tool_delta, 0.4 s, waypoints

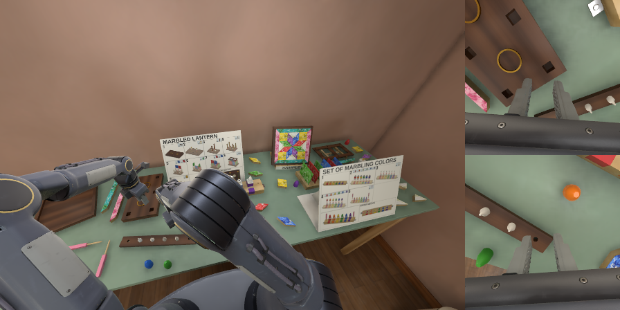R -194 644 285, 1 100 1, 76 -1 65, 29. L -404 623 381, 0 100 0, 89 0 -46, 29. Base. Camera 734, 0 67 74, 100 0 0

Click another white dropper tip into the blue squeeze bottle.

R501442511500500485500 L499499501500500500500 B500500500
